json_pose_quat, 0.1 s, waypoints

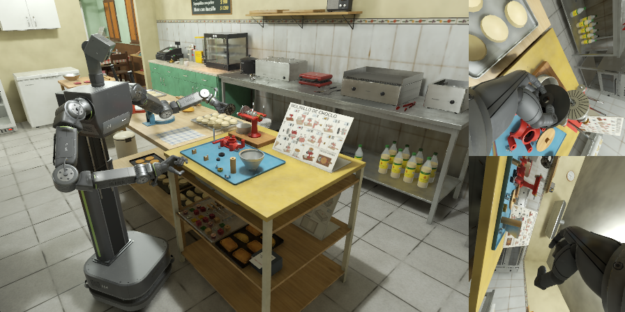R 553 -77 125, 97 17 -19, -7 89 45, 26, tips 13 13 91, 13 66 91, 6 37 62, -8 34 55, -18 33 50. L 464 689 180, 95 -30 -2, -13 -47 87, 13, tips 14 -22 91, 14 -58 92, 5 -38 53, -9 -36 47, -18 -35 43. Base. Camera 1233 -1175 765, -34 84 -42, 93 36 -3
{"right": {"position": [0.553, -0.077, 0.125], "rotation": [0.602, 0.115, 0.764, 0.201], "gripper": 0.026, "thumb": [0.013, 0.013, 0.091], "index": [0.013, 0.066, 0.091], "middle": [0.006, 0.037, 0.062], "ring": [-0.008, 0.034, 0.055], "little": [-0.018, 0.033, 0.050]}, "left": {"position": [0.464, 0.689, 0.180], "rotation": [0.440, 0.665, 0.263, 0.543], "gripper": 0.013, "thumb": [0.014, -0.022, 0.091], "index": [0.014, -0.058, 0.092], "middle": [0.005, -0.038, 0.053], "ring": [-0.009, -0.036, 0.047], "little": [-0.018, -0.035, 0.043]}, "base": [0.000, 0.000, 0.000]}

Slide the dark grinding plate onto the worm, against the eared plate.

{"right": {"position": [0.553, -0.078, 0.126], "rotation": [0.602, 0.115, 0.764, 0.202], "ring": [-0.008, 0.033, 0.056], "little": [-0.018, 0.032, 0.049]}, "left": {"position": [0.472, 0.724, 0.160], "rotation": [0.469, 0.594, 0.323, 0.568], "gripper": 0.000, "thumb": [0.016, -0.042, 0.081], "index": [0.018, -0.039, 0.081], "ring": [-0.009, -0.035, 0.047]}}
